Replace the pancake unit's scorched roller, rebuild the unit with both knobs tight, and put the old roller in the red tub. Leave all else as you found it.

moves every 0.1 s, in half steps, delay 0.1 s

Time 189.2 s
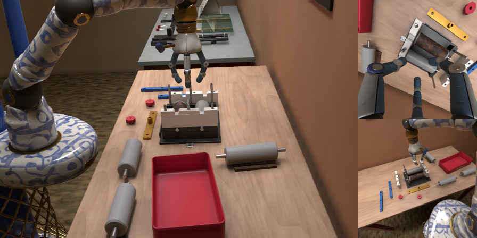C526 R498612535499600492506508600053t500466647i530518646m470517646e430542497

R496534452498500499500
R499540480
R499540494
R498532499
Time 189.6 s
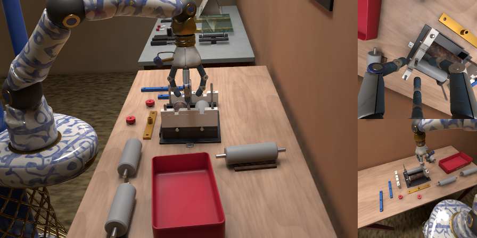C526 R497619528499600491506509599053t500466647i530518646m470517646e428542493

R500522500
R502512501
hold
R500500500
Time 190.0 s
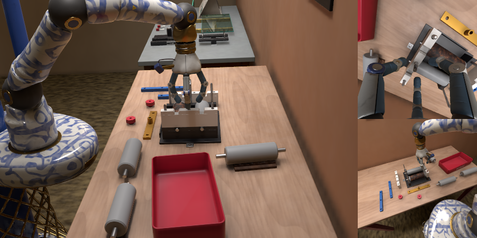C526 R498623528499600491506509599053t500466647i530518646m470517646e429543493

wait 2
R500510500
R502522501
R502538501e513514492
R500548500e515518491
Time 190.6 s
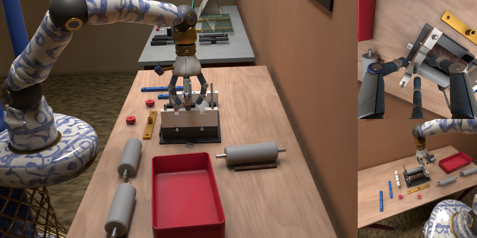C526 R498626528499600491506509599053t500466647i530518646m470517646e431544493

R500544500e513516492
R500530500
R500516500
hold
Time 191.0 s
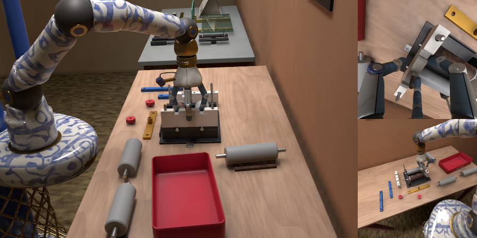C526 R498634528499600491506509599053t500466647i530518646m470517646e433547492

hold
hold
hold
Rt500510500i491495500m509495500
Rt500511502i492495501m509495501
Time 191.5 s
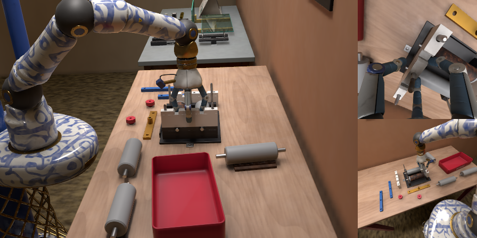C526 R498634528499600491506509599049t500468647i528517646m472516646e433547492

Rt500515500i492495501m509495501
Rt500517497i494496500m506497500
Rt500519494
Rt500519493i495497499m505497498
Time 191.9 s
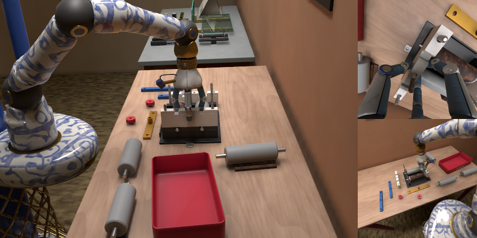C526 R498634528499600491506509599028t500482648i521513647m480513648e433547491

Rt500520492i493494498m506494497
Ri491491497m508490496
Rt500519492i490487495m509487495
Ri489485494m510484494
Ri489484492m510483493
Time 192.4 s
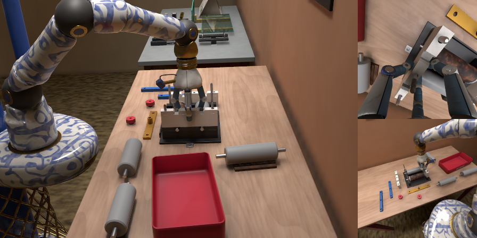C526 R498634528499600491506509599026t500483648i519513648m481513647e433547491

hold
R501498503
R501490503
R501476503
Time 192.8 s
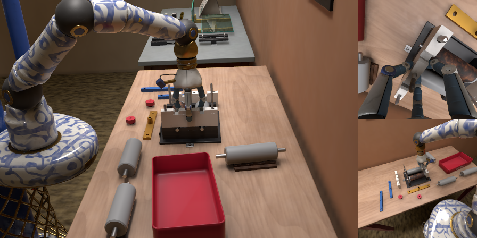C526 R498634528499600491506509599026t500482649i519512647m481512647e433547492

R499456502
R499438502
R501432503
R501430503
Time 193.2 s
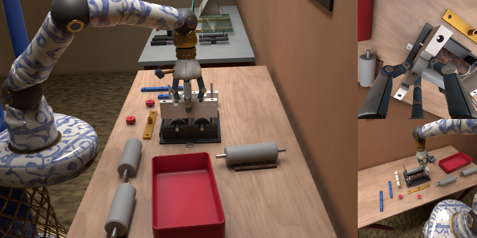C526 R498623528499600491506509599026t500482649i519512647m481511647e430543493

R499432502
R499438502
R499450502
R501464503
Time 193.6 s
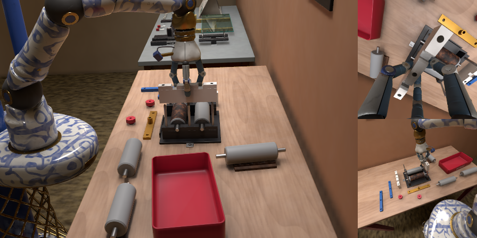C526 R498611528499600491506509599026t500482649i519512647m481511647e427540495

R502478501
R501488498
hold
R500496500
